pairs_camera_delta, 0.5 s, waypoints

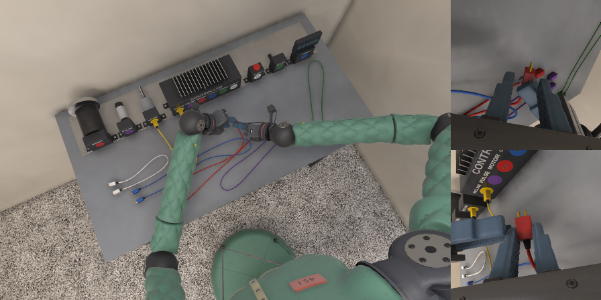R 49 -100 1130, -76 -23 61, 65 -12 75, 17. L 18 -108 1114, 62 -8 78, 67 -47 -58, 28. Base. Camera 1141, 1 -27 -96

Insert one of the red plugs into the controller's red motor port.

R: position x=-81 y=-28 z=+24 rotation rx=+13.8 ry=+28.1 rz=-7.6 grip=-17 | L: position x=-107 y=+83 z=-36 rotation rx=-3.4 ry=-8.4 rz=+31.0 grip=-1 | base forward=+0 left=+0 turn_left=+0.0
